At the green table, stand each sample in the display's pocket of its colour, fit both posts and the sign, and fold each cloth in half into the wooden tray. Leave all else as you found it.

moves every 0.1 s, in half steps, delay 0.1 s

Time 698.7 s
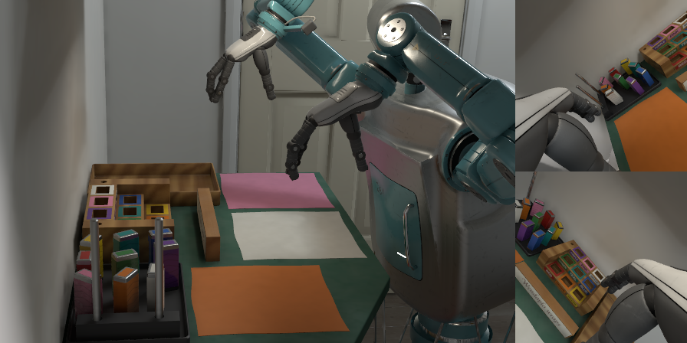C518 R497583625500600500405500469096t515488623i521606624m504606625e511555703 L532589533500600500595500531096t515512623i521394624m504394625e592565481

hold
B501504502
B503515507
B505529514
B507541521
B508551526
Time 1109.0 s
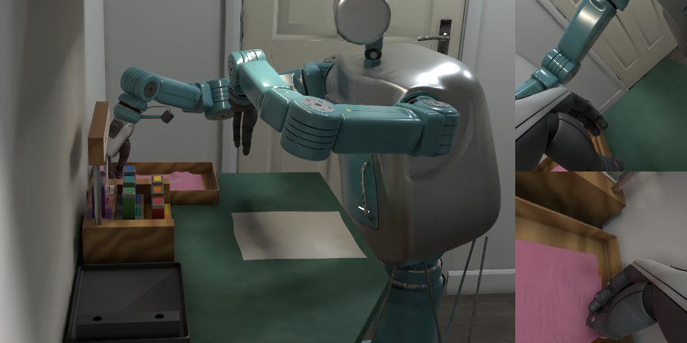C518 R424644667499596529438522425003t515538624i521554626m504556625e481611727 L498619658500600500517500401042t515482625i521425625m504424626e527584569

hold
Ri500506501
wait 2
R501502498i501505502
R501500498
R500496500
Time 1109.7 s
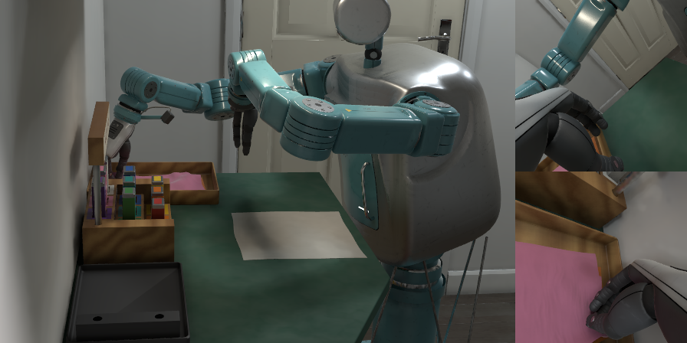C518 R424644666499596529438522425004t515538624i521556625m504556625e481611726 L498619658500600500517500401042t515482625i521425625m504424626e527584569

R500496500
R498496504
R499496508i500501500
R497498512
R496500514i499497499
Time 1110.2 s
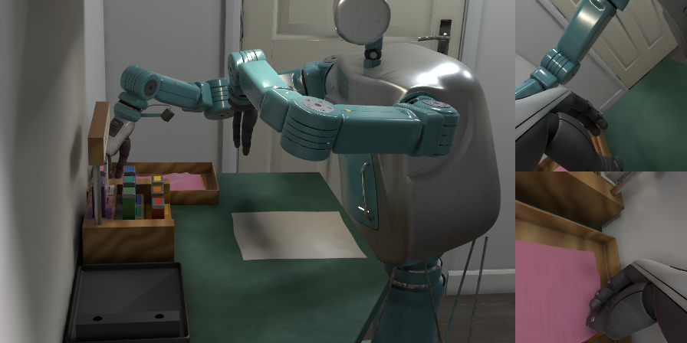C518 R424643667499596529438522424005t515538624i522560627m504556625e481610727 L498619658500600500517500401042t515482625i521425625m504424626e527584569

R498500514i500496499
R498500514i500497499
R497500516
R497502516
R497502516
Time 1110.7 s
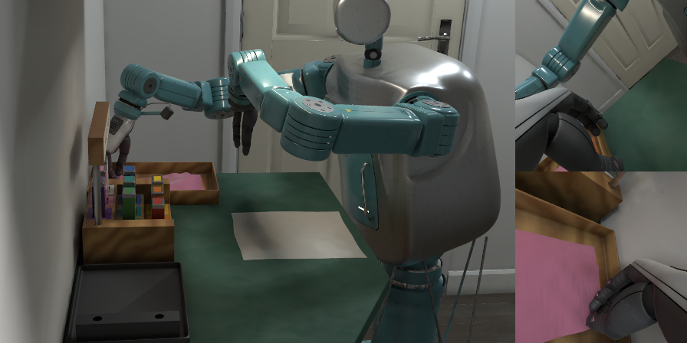C518 R423643671499596529438522425004t515538624i521556625m504556625e481611730 L498619658500600500517500401042t515482625i521425625m504424626e527584569

R497502516
R498502514
R498502514
R499502513
R500502511
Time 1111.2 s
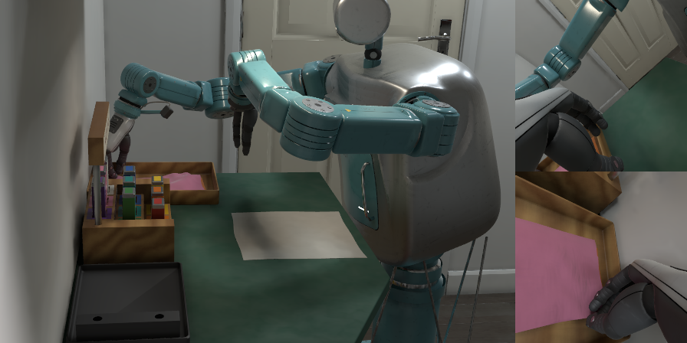C518 R423643676499596529438522425004t515538624i521556625m504556625e481611733 L498619658500600500517500401042t515482625i521425625m504424626e527584569

R499500506
R498500504
hold
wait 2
R500496500t500494500i500506500m500506500
R500494500t500488500i500511500m500511500
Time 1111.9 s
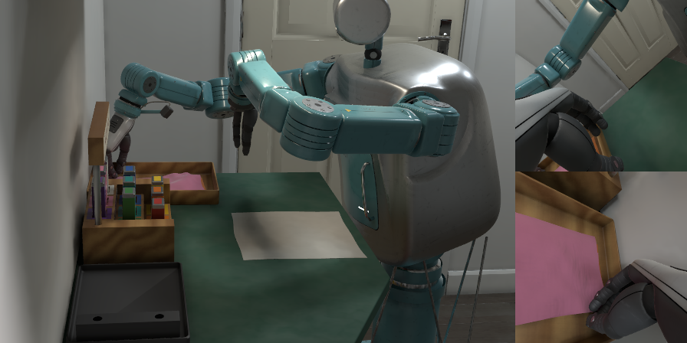C518 R423644677499596529438522425004t515538624i521556625m504556625e481612734 L498619658500600500517500401042t515482625i521425625m504424626e527584569

R500490500t500484500i500516500m500514500
R500486500t500482500i500518500m500515500
R500480500t500486500i500514500m500514500
R503476499500498500500t500491500m500510500
R510474491496490498500
